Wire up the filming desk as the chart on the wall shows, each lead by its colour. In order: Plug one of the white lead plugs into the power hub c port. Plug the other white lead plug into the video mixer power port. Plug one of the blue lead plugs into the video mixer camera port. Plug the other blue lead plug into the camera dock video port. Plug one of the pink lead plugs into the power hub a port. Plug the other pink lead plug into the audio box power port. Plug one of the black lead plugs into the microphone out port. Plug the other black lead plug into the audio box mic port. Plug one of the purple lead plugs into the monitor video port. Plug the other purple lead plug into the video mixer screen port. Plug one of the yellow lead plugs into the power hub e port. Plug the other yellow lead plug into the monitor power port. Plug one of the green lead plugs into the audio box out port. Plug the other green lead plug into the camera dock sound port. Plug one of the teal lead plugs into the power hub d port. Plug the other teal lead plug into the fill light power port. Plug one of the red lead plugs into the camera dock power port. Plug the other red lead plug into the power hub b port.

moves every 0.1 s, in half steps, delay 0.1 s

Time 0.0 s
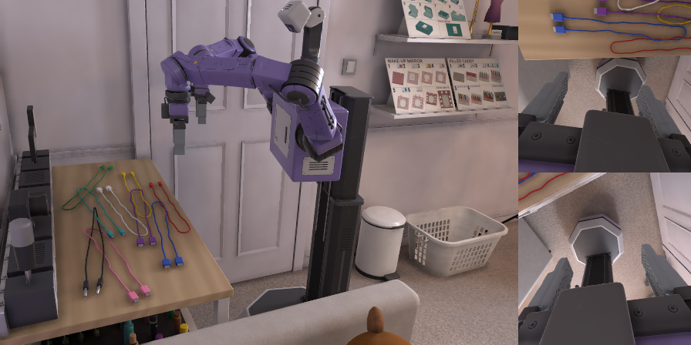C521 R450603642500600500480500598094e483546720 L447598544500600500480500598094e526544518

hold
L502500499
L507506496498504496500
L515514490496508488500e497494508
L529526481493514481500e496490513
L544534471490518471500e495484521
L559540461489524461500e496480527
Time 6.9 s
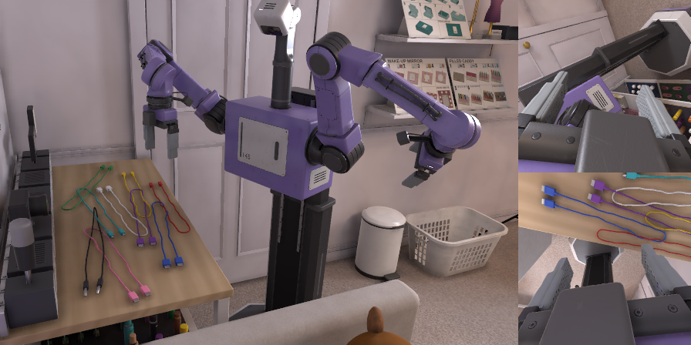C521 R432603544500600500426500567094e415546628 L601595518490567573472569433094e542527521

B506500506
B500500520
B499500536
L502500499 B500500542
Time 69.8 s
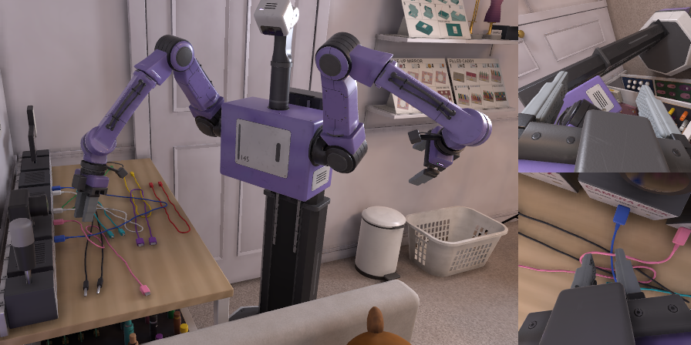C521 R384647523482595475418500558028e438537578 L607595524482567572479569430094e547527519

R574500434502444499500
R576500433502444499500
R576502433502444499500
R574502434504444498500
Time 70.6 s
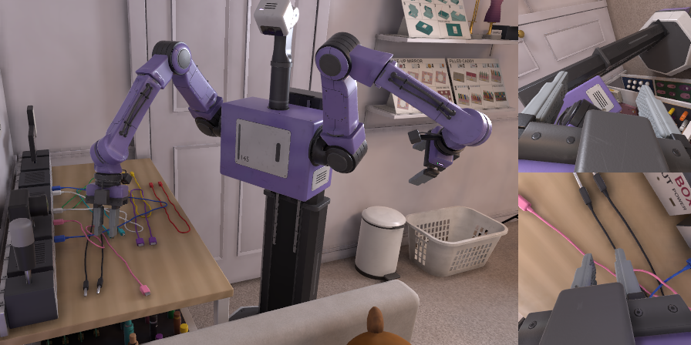C521 R406648503498596473400499504028e437540574 L607595524482567572479569430094e547527519

R573502436502444499500
R573504436502444499500
R573508436503444501500
R573512436503448501500e510538457
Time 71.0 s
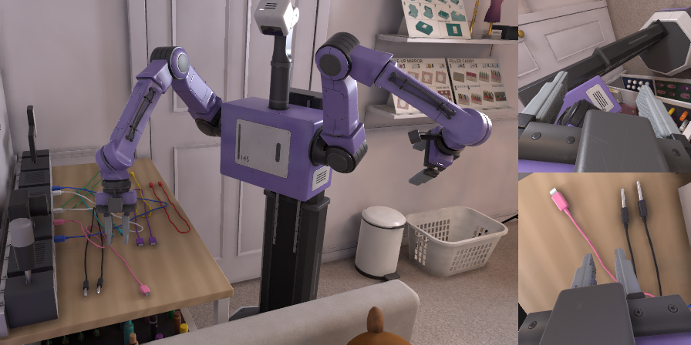C521 R417648494506597475403500476028e436544570 L607595524482567572479569430094e547527519

R575516435503450501500
R571518437503458501500
R565520442500470500500
R550516457500482500500
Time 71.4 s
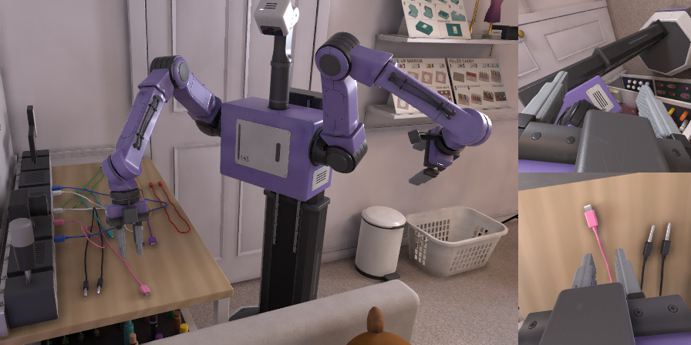C521 R428650484512597479413500451028e438550563 L607595524482567572479569430094e547527519

R531512473
hold
hold
hold
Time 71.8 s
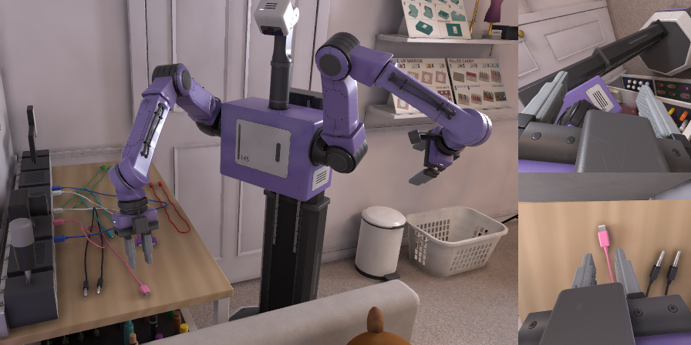C521 R434652478513597481417500444028e440554559 L607595524482567572479569430094e547527519

hold
R503522496500498500500
R505546493
R507568487497498499500
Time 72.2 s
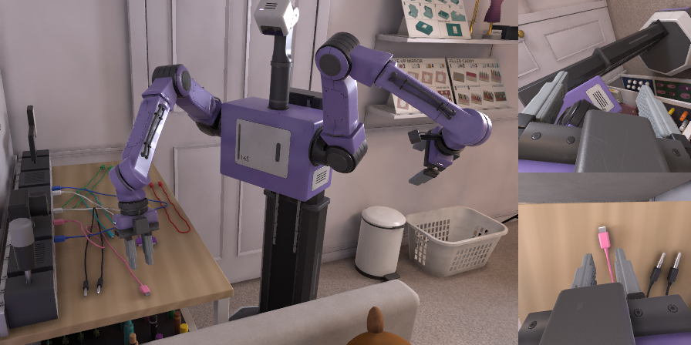C521 R434653478513597480417500444028e440555559 L607595524482567572479569430094e547527519

R509578487497498499500
R509570487
R508556489
R505536493
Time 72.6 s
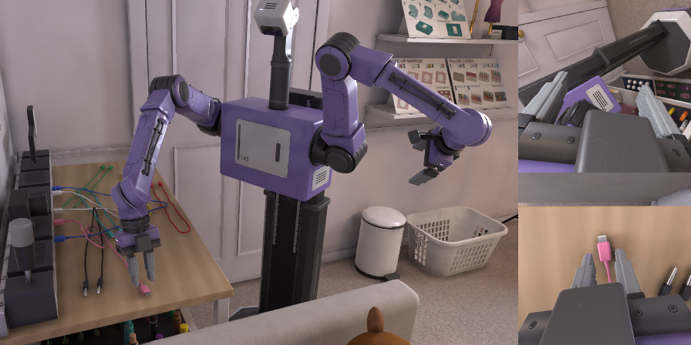C521 R436664476514597480418500443028e439561555 L607595524482567572479569430094e547527519

hold
hold
hold
hold
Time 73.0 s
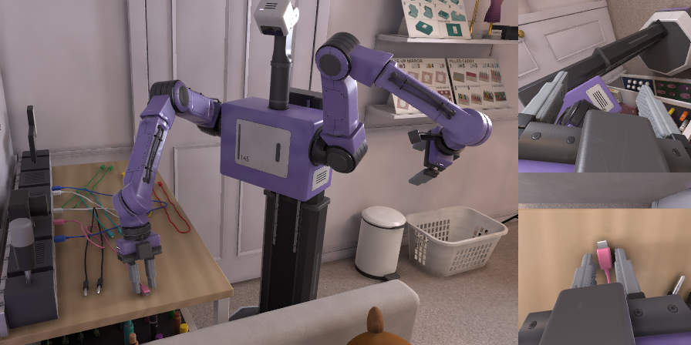C521 R436667475514597479418500443028e439565554 L607595524482567572479569430094e547527519

R500500500500500500471
hold
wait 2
R500496500
R498482501
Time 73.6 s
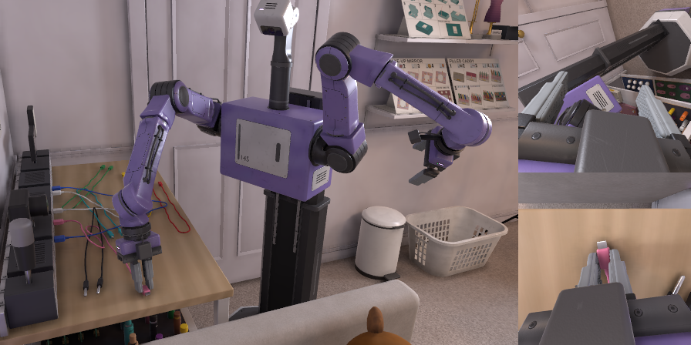C521 R436667475514597479418500443016e439565554 L607595524482567572479569430094e547527519

R495462503
R488436504500508500500
R483418506502518499500
R475416508502532499500
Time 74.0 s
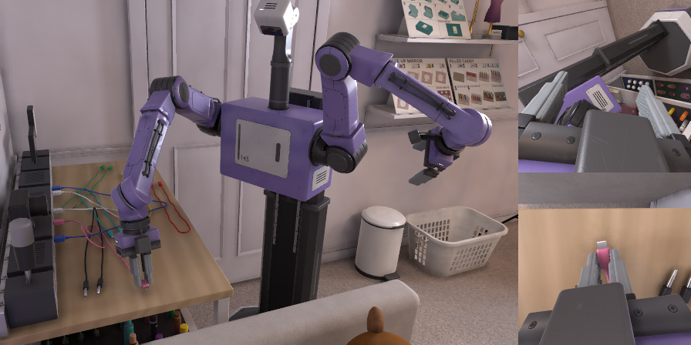C521 R435662476513597479417499444016e439562555 L607595524482567572479569430094e547527519

R470428511502544499500
R461446515500550500500
R455460518500554500500
R448474522500554500500
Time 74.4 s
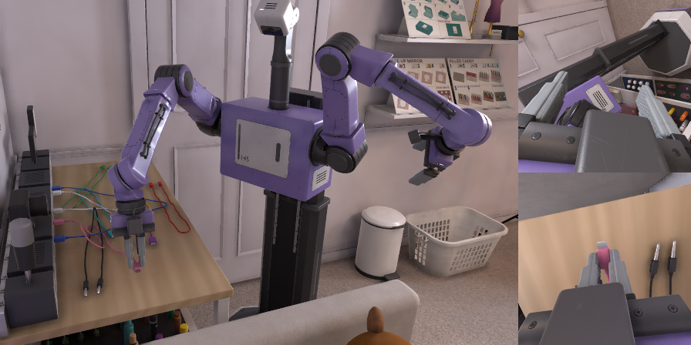C521 R431651477509597477407500463016e441554559 L607595524482567572479569430094e547527519

R445482523500554500500
R441490525500554500500
R441494525500554500500
R439498526500556500500
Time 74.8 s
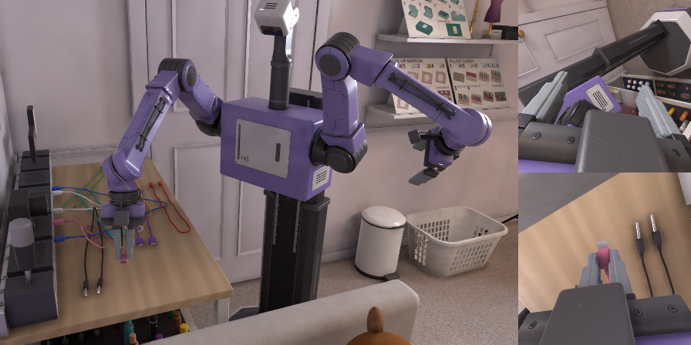C521 R423648481503597475400500490016e443550561 L607595524482567572479569430094e547527519

R439500526501556502500
R441500525501556502500
R441500525501554502500
R442498527500554500500e503498501
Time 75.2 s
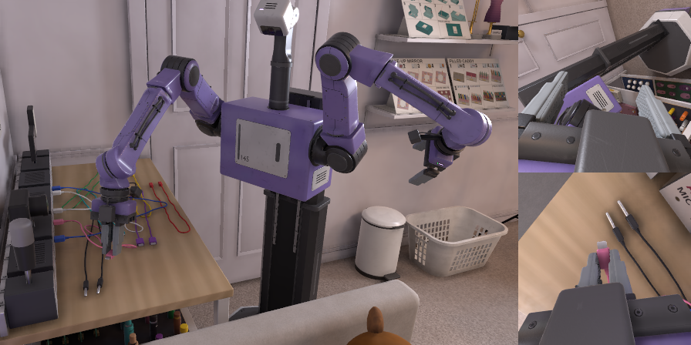C521 R414648484495597476402500519016e445549561 L607595524482567572479569430094e547527519

R440498528500554500500
R440498528500556500500e491500505
R438500529500556500500
R440500528500556500500
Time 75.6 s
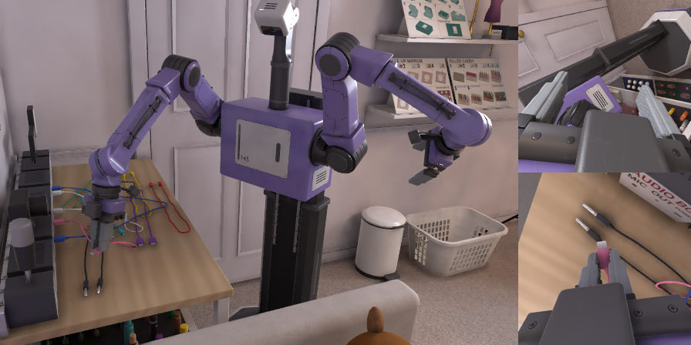C521 R405648488489597478411500546016e446549561 L607595524482567572479569430094e547527519

R440500528500554500500e494506496
R442502527500554500500e490506498
R442504527501554502500
R441510525501554502500
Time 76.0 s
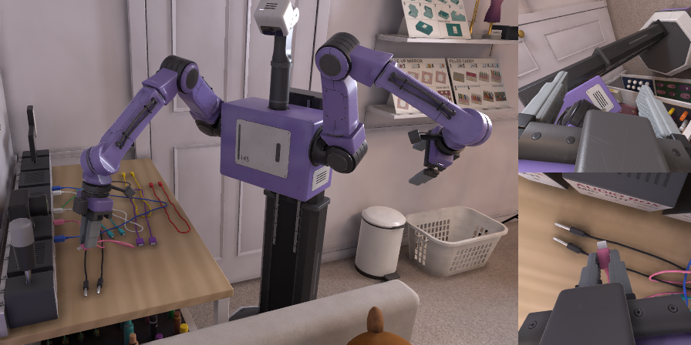C521 R396648492483597482428500569016e445550561 L607595524482567572479569430094e547527519

R444520522501554502500e488524486
R447536515500550500500e478536482
R453552508500544500500e474546480
R462558504500532500500
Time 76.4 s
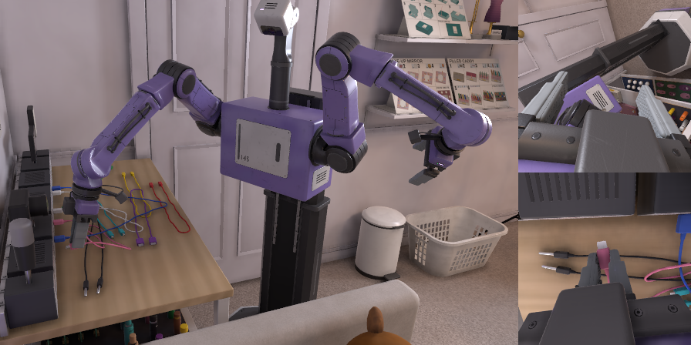C521 R388652496479597488449500586016e443553559 L607595524482567572479569430094e547527519

R472556498
R483540497
hold
hold
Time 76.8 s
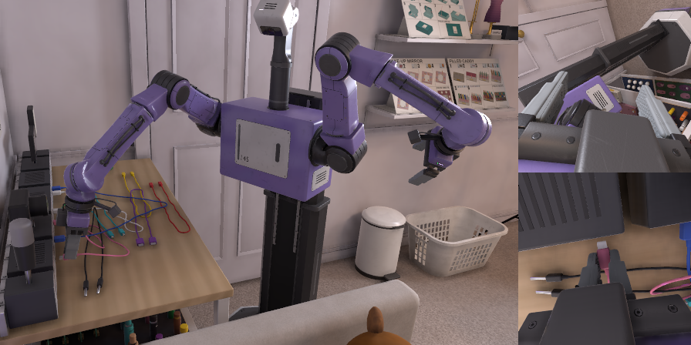C521 R383659495478597491459499591016e439560556 L607595524482567572479569430094e547527519

hold
hold
R495500498498500501500
R487500496
R483500493
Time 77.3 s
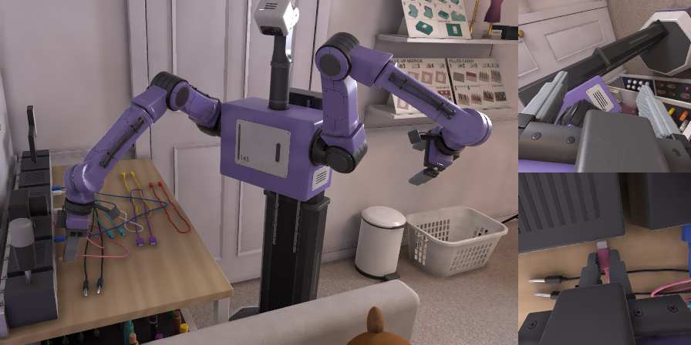C521 R383660495477597490459500591016e439561556 L607595524482567572479569430094e547527519

R480500492498500501500
R480500492
R481500494
R484502495
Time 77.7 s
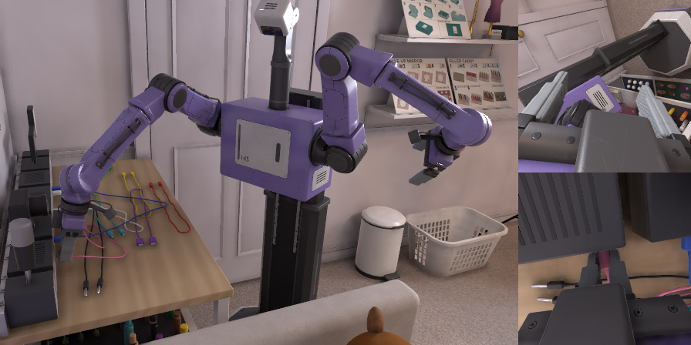C521 R381660494477597490459500591016e437562556 L607595524482567572479569430094e547527519

hold
hold
hold
hold
hold
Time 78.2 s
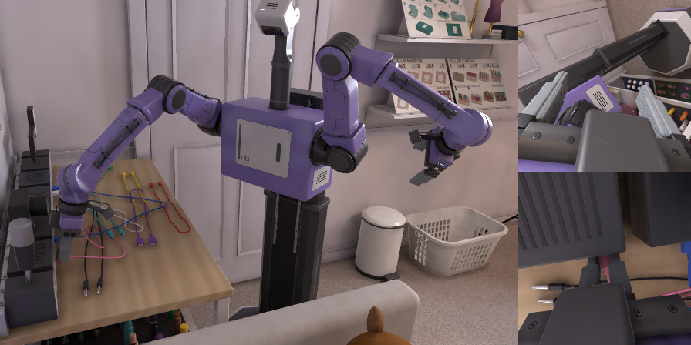C521 R380660494478597490459500591016e436563556 L607595524482567572479568430094e547527519

hold
R485504492
R477506489
R477506489
hold
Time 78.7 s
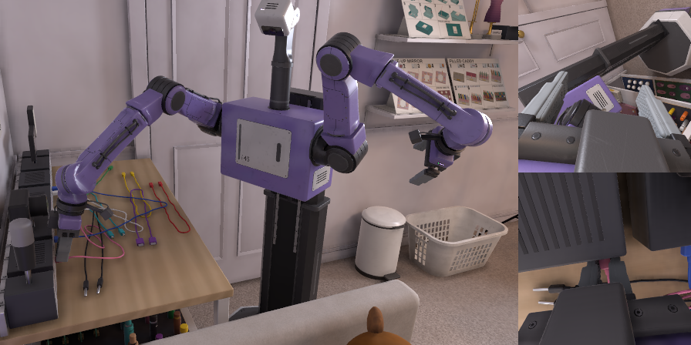C521 R379660494478597490459500591016e435564556 L608595524482568572479568430094e547527519

R489504496
R497500499
R500500500
hold
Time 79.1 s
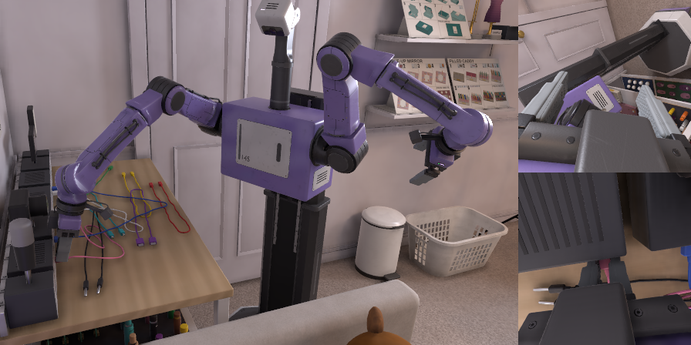C521 R379660494478597490459500591016e435564556 L607595524482567572479568430094e547527519

hold
hold
hold
R500500500500500500510
hold
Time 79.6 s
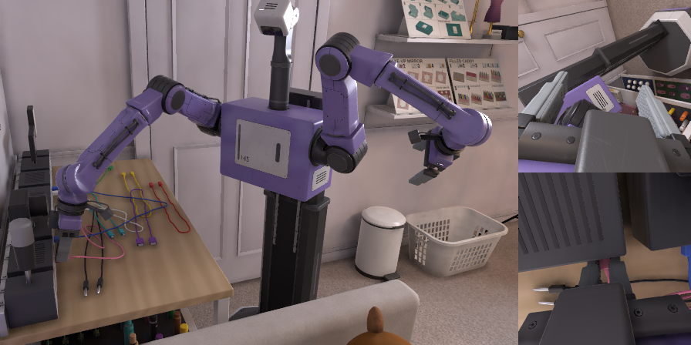C521 R379660494477597489459500591016e436563556 L607595524482567572479569430094e547527519

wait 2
R500498500
R504484503
R508468503498498501500
R518454504499488503500
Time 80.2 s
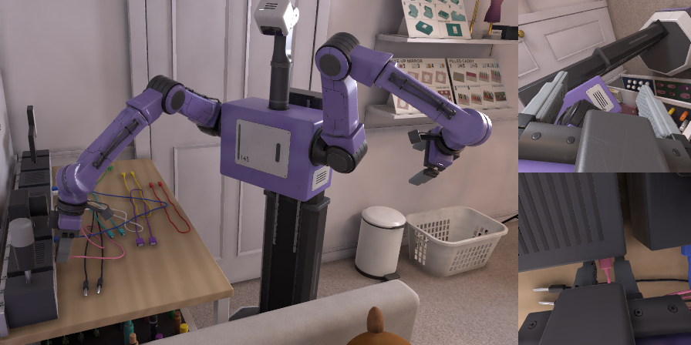C521 R379660494477597489459500591026e436563556 L607595524482567572479569430094e547527519

R526448503496476506500
R531456500496464509500
R531468495494456510500
R530480494494450510500
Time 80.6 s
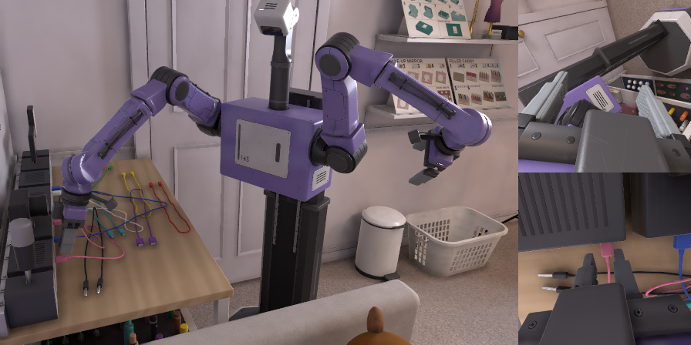C521 R382653494476596486451501587026e439556559 L607595524482567572479569430094e547527519

R529486492492446511500
R531492491491446509500
R531494491489446510500
R533496490488446508500
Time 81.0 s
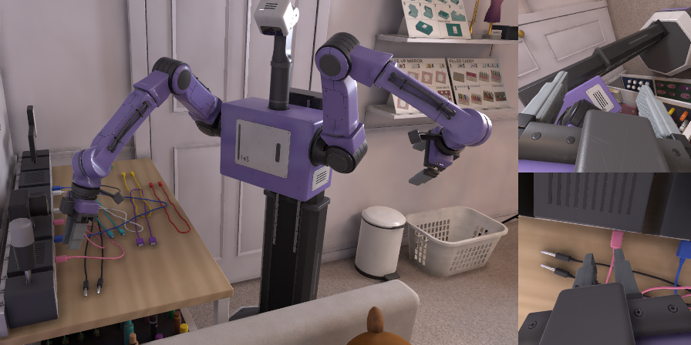C521 R387650493476594476430500571026e439550563 L607595524482567572479569430094e547527519

R533498490488446508500
R533500490488446506500
R534502492488446506500
R536502491487446505500
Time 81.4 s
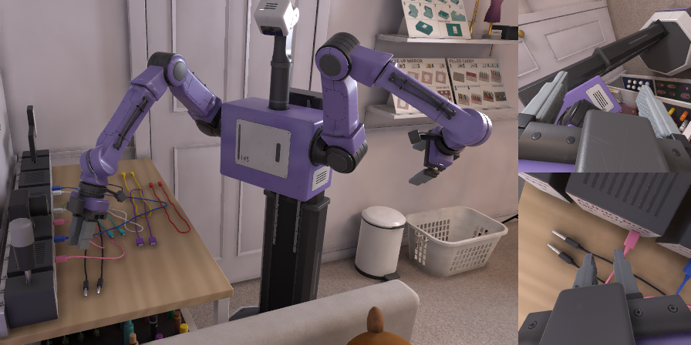C521 R391650492480591465413500549026e434547568 L607595524482567572479569430094e547527519

R537502493487446505500
R537502493486446503500
R537504493487446502500
R537506493487446500500
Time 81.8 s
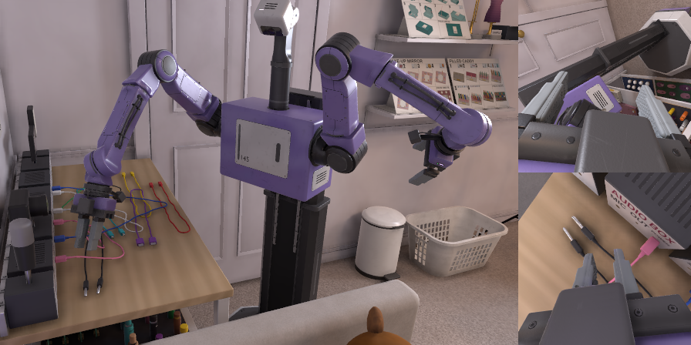C521 R397650490489588454403500523026e426547575 L607595524482567572479569430094e547527519

R537510493487446500500
R537514493487448500500
R538516494488452499500
R530512496491466500500
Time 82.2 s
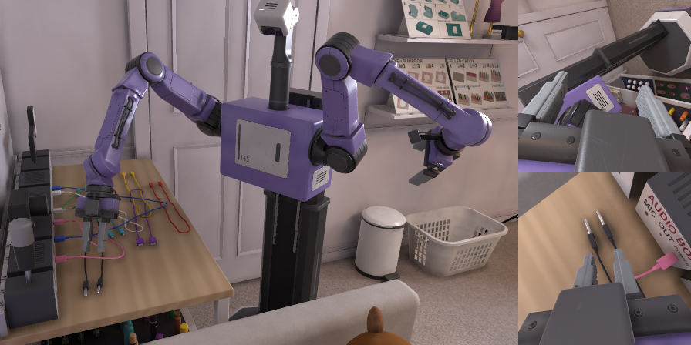C521 R402652489503585447400501495026e415552582 L607595524482567572479569430094e547527519

hold
hold
hold
hold
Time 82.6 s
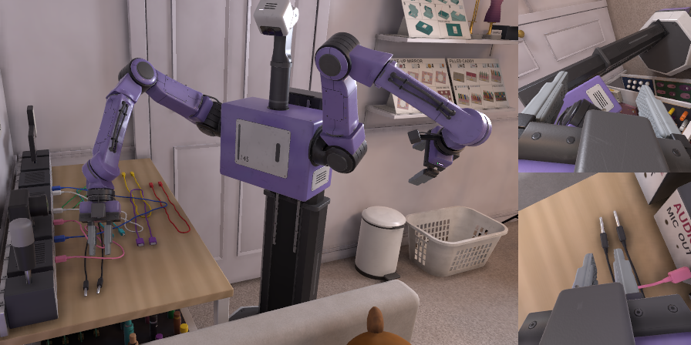C521 R406653489511583445402500481026e409557585 L607595524482567572479569430094e547527519

hold
R485510488500496500500
R470520472500494500500
R458534456500488500500
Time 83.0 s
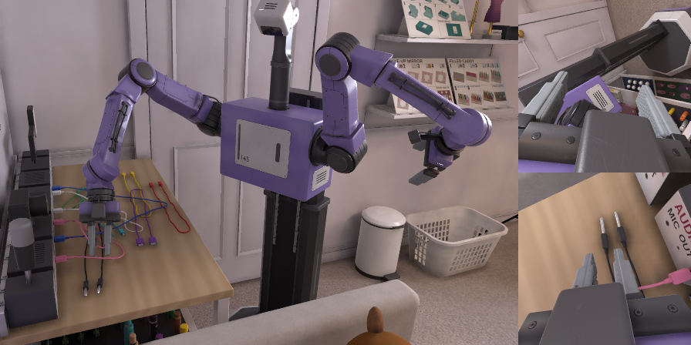C521 R406653488511583445402500480026e409557585 L607595524482567572479569430094e547527519

R455546447499486498500
R467554447499488498500
R485556454500490500500
R499550462
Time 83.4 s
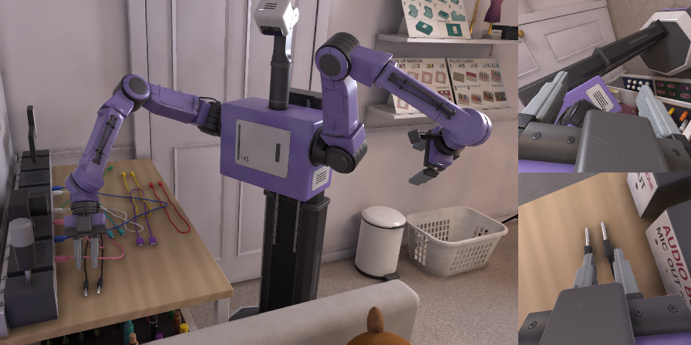C521 R399660480515583446404501474026e405568581 L607595524482567572479569430094e547527519

R506542472
R504528482
hold
hold
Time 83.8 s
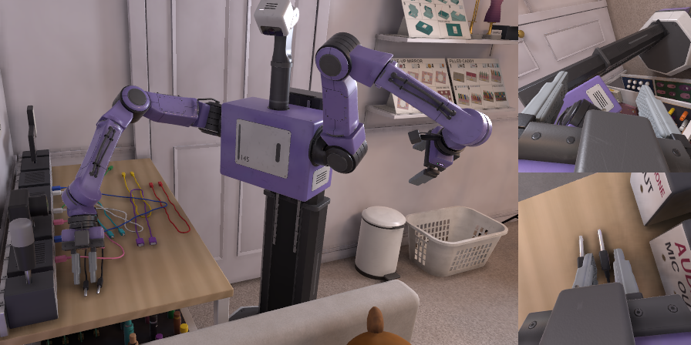C521 R400666476516583447404500471026e406576576 L607595524482567572479569430094e547527519

hold
hold
R498484510
R497468520
R491446531
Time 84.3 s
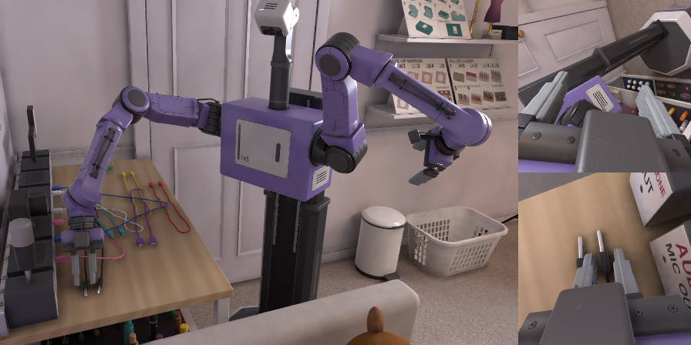C521 R400667476516583446404500472026e406576575 L607595524482567572479569430094e547527519

R489434541
R488434542
R490442539
R493460526499500498500
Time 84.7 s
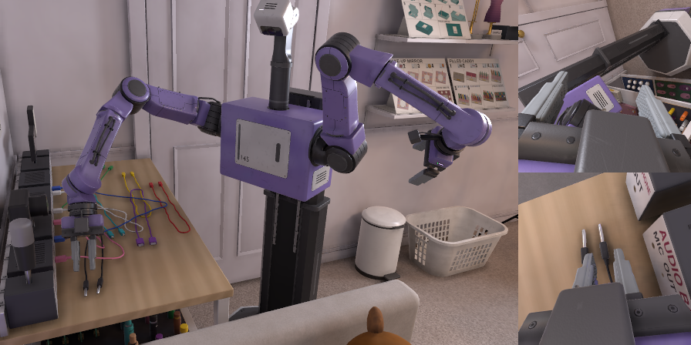C521 R399658481516583446404500472026e405569581 L607595524482567572479569430094e547527519

hold
hold
R501498502500500500500
hold
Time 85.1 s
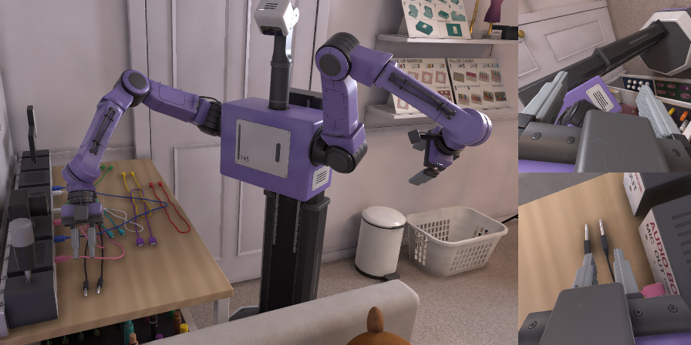C521 R398653484516582446404500472026e404566585 L607595524482567572479569430094e547527519

hold
R504494504
R510490511500502500500
R524492517500506500500
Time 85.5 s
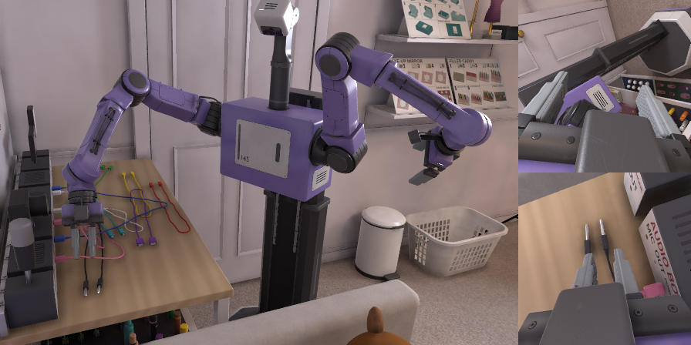C521 R398653485516583446404500472026e404565585 L607595524482567572479569430094e547527519

R537498520501510502500
R544504520501512502500
R542506517501512502500
R530506512
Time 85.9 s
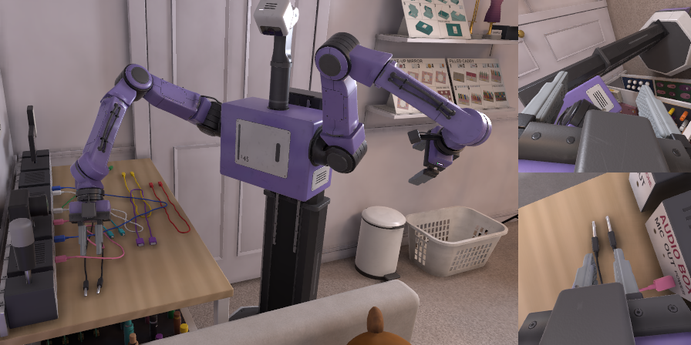C521 R402652487514583445403500476026e406561586 L607595524482567572479569430094e547527519

R517506507502506499500
hold
hold
R501500502500500500500
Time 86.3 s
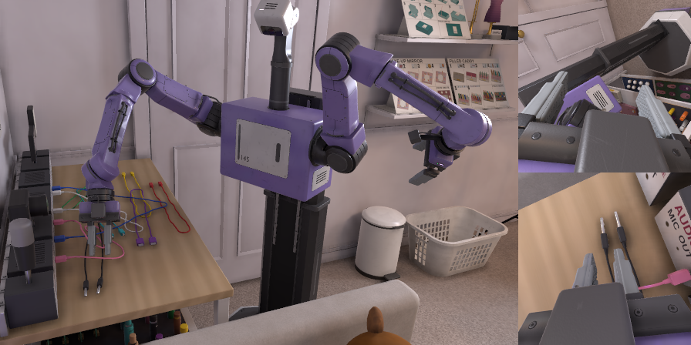C521 R406653489511583445402500480026e409557585 L607595524482567572479569430094e547527519

hold
hold
R503520487496502500500
R505540475493504499500
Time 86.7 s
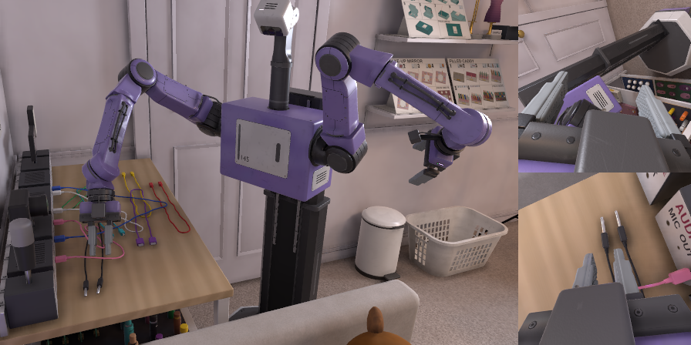C521 R406653489511583445402500480026e409557585 L607595524482567572479569430094e547527519

R507560461490506498500
R509566455
R508560458493504499500
R507548465
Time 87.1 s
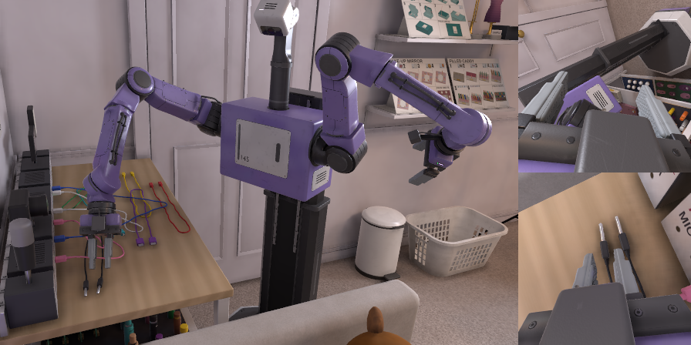C521 R407661483510581442402500482026e408563581 L607595524482567572479569430094e547527519

R504532478
hold
hold
R500502500
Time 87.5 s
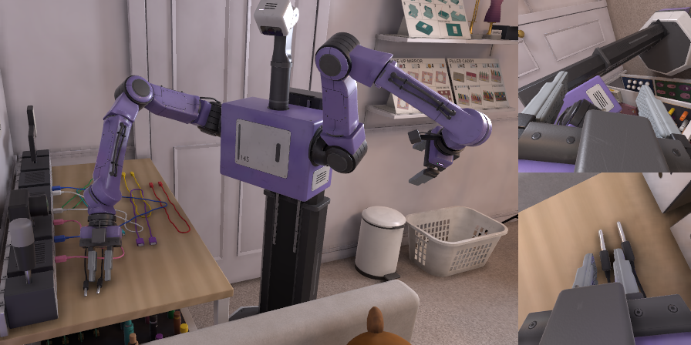C521 R408666480510580441402499483026e408568576 L607595524482567572479569430094e547527519

hold
hold
R497484513
R496470522501500497500
R492450538
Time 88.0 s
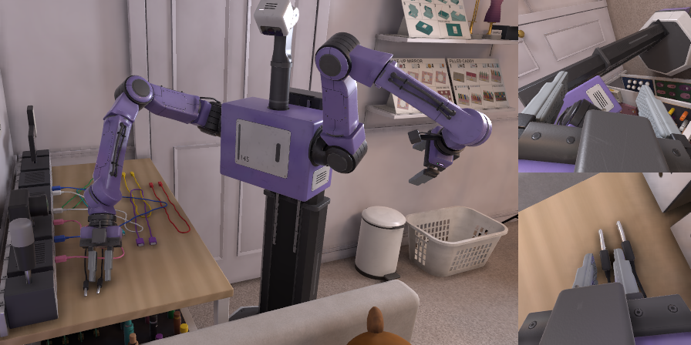C521 R408666480510580441402499483026e408568577 L607595524482567572479569430094e547527519

R492438547
R493438548
R494444541
R497464529
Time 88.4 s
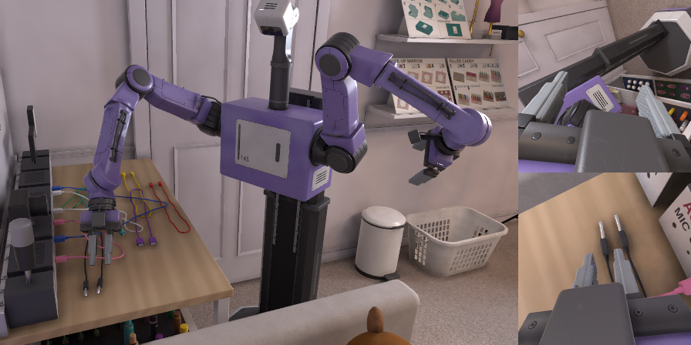C521 R406657487511580441401500483026e407562583 L607595524482567572479569430094e547527519

R498480514
hold
R499498503
hold
hold
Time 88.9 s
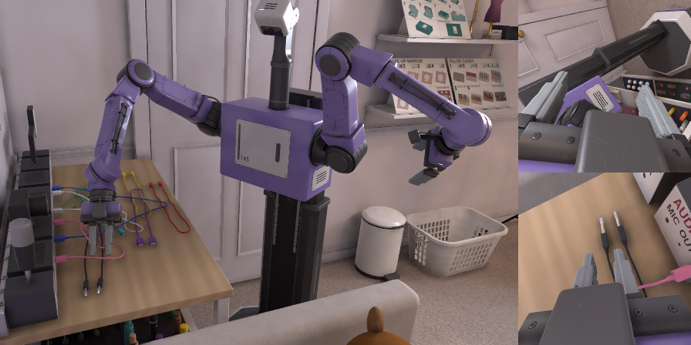C521 R406654489511580441402501483026e407558588 L607595524482567572479569430094e547527519

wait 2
R503518483501500502500
R504538469
R508558453
R508564449
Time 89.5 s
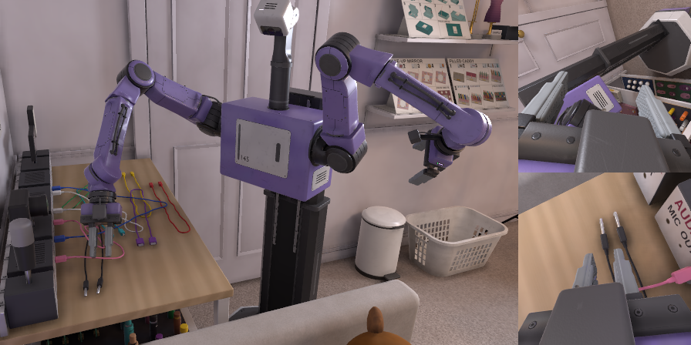C521 R406655488511580441402500483026e407559586 L607595524482568572479568430094e547527519

R508558453
R506548463
R504530478
R503516487
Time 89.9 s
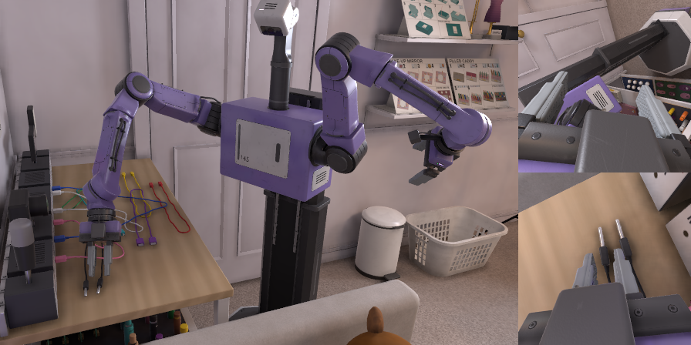C521 R407664481510580441402500483026e408567578 L607595524482567572479569430094e547527519

hold
hold
hold
R498486510
R497470521
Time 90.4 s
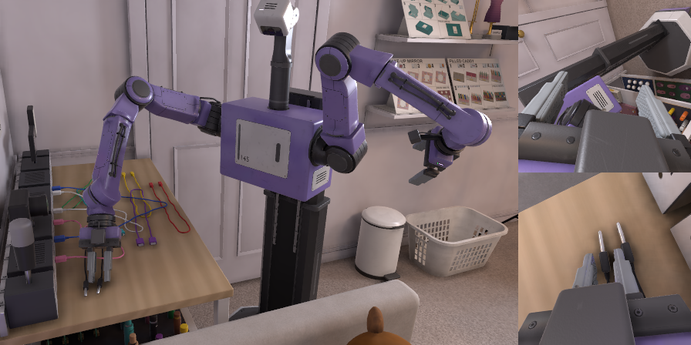C521 R408667479510580441402500483026e408569576 L607595524482567572479569430094e547527519

R494450537
R494440546500502500500
R494438546
R494446541
